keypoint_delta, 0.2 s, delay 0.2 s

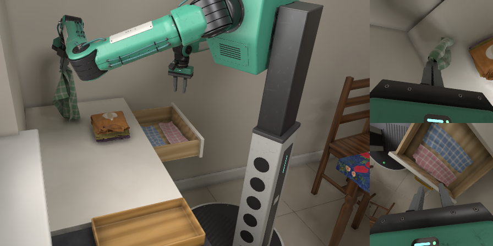R 21 696 1575, 0 100 0, -96 0 30, 33. L -482 566 1445, -31 93 22, 88 37 -30, 2. Base. Camera 1633, 3 49 87, 100 -7 0

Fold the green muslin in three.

R500500500 L508454496484492510497493515 B500500500
